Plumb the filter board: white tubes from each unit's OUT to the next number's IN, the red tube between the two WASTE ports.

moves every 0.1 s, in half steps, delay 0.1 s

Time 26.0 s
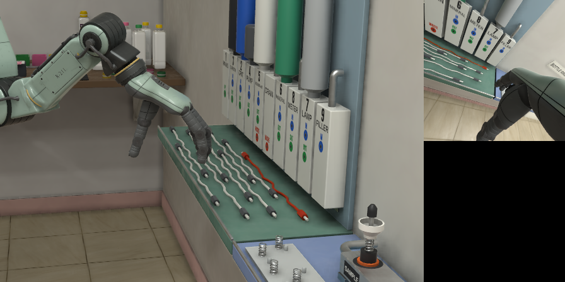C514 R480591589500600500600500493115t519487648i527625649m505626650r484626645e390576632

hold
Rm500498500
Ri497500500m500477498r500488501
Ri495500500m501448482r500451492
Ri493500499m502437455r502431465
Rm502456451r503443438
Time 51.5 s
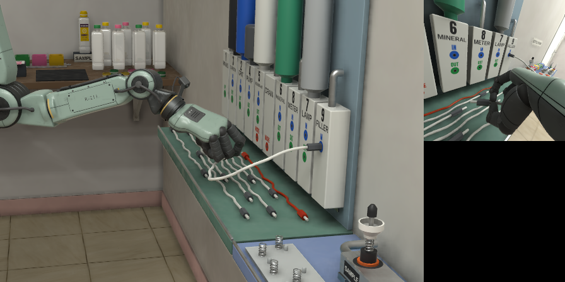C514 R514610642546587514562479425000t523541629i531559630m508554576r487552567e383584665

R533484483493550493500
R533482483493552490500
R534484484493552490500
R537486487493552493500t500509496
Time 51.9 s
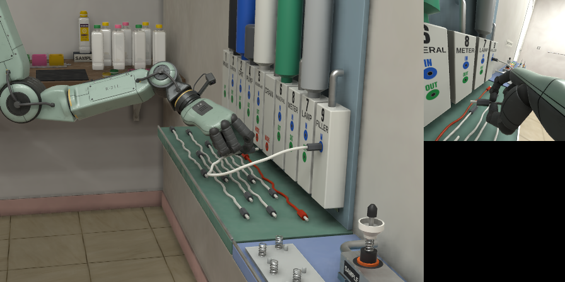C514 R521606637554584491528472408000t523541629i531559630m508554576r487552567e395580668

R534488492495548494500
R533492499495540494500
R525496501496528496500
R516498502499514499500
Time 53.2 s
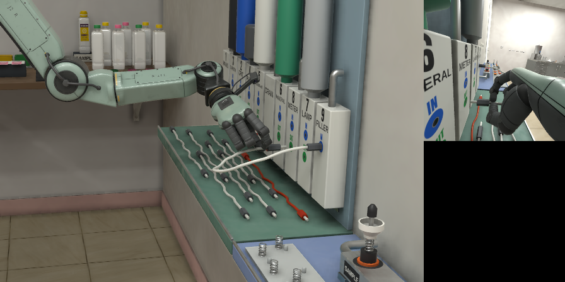C514 R532604636552580468492468406000t523541629i531559630m508554576r487552567e416570673

R518500505500498497500
R518500505500496497500
R521498505500496497500
R527496505
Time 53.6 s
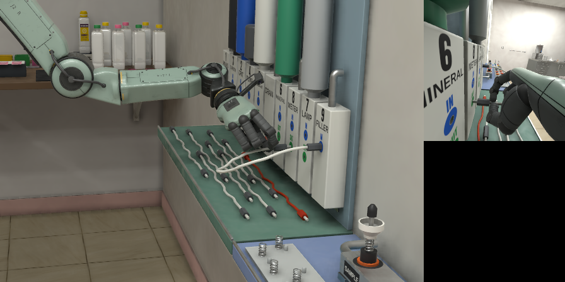C514 R536604637554578469492468406000t523541629i531559630m508554576r487552567e419568673

R528500506
R528500509501498499500
R527500508
R522500509
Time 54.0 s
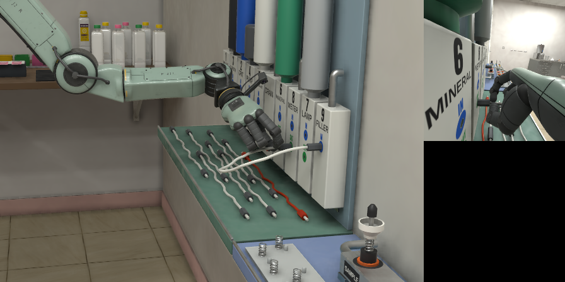C514 R538604637554578469492468405000t523540628i530559629m508554576r487552567e421566674

hold
hold
R511498506t500508497i497495497r500500501
R498498504t500504499i496501499m500499505r500498505
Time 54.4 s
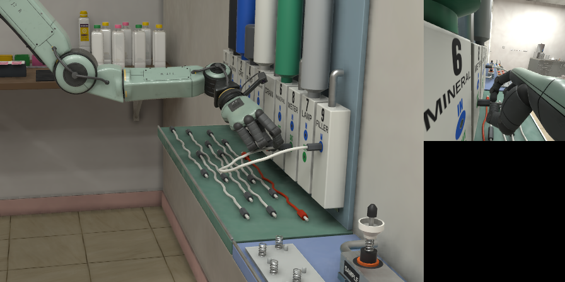C514 R538604637555578470492469405000t523540628i530559629m508554576r487552567e421567674

R497500500t500499500i495513501m500500507r500500508
Rt500497500i496514500m500498510r500498510
Rt500496500i497513500m500500509r500498508
Rt500496500i499506500
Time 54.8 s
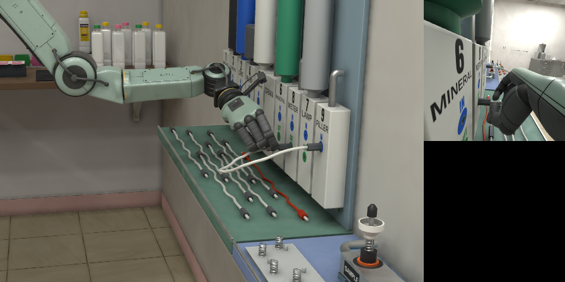C514 R538604637555578470493468405004t522539628i524572630m508552586r487550577e420567674

R499500499t500499500i500501500
hold
R499498501t500496500i499504500
R496492504t500492501i499508500
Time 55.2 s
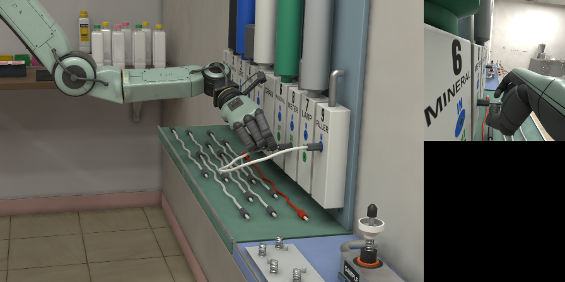C514 R538604637555578470493468405009t522536628i524577630m508553590r487548580e420567674

R488480514500494503500t500490501i499510500
R479468531501482504500t500492501i499507500
R469468551503472506500t500496500
R458480575503468506500
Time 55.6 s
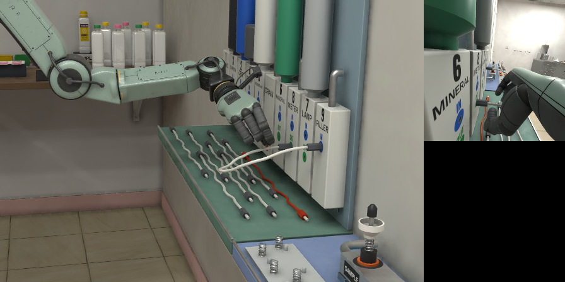C514 R534598644555580477506469405024t522526629i522587630m508553590r487548580e412573674

R454494591501466504500
R453504596501466507500
R455512595501468507500
R456514594503466506500
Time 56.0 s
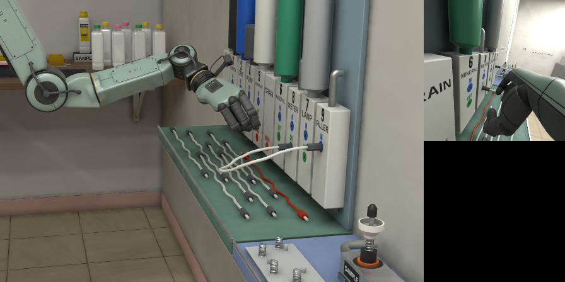C514 R523598665555583492530471409025t522526629i522587630m508553590r487549580e397579676

R456518594504464507500
R455518595504464507500
R456518596504464507500
R456520596504464507500
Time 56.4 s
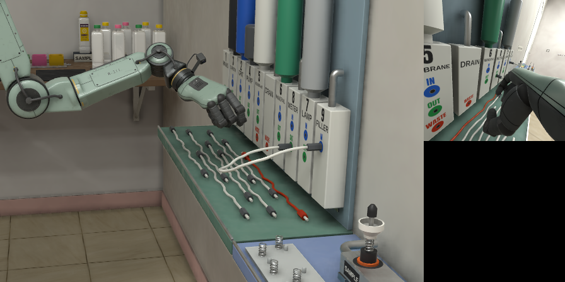C514 R514601684552585506552474419025t522526629i522587630m508553590r487548580e385583676

R458520595504466507500
R458520595505466509500
R456518596505466509500
R455518595504466507500
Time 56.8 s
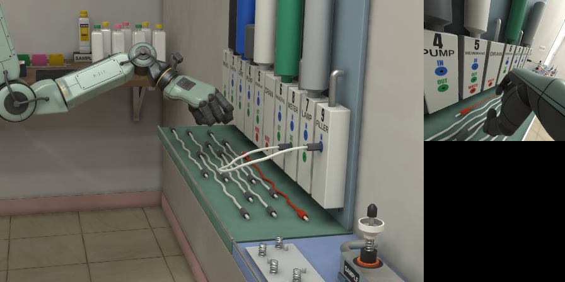C514 R503606708542588522575480436025t522526629i522587630m508553590r487549580e379585676

R456518596504466507500
R458520595504466507500
R458520595504464507500
R456522596505464509500
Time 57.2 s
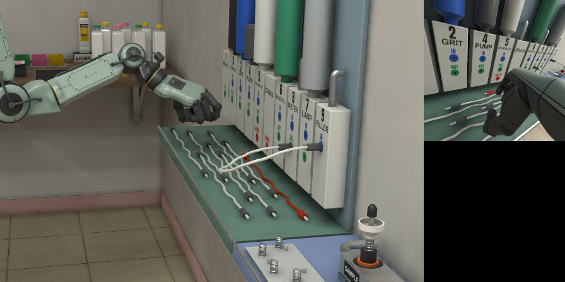C514 R494609727532589532588485454025t522526629i522587630m508553590r487549580e375585676

R456520596505464509500
R459520596504464507500
R459520596504464507500
R456522596504464510500
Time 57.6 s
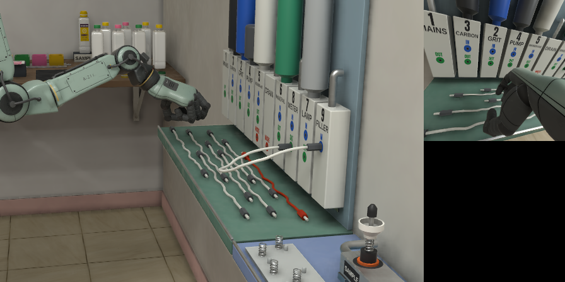C514 R482614751516590541598491483025t522526629i522587630m508553590r487548580e375585679

R458524595504466510500
R459524594504466507500
R465526582504466507500
R474528563504468507500
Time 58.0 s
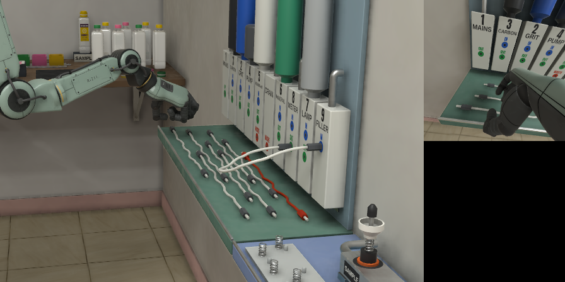C514 R472619771499589545600497508025t522526629i522587630m508553590r487548580e379584683

R485526539504474507500
R495522515503482506500
R501512504503492503500
R501506499
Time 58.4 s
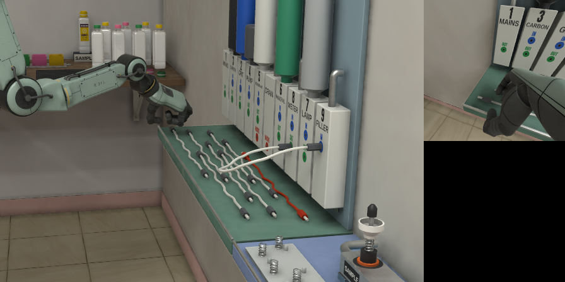C514 R470624776490589545597500522025t522526629i522587630m508553590r487548580e381583685

hold
hold
hold
R500508500
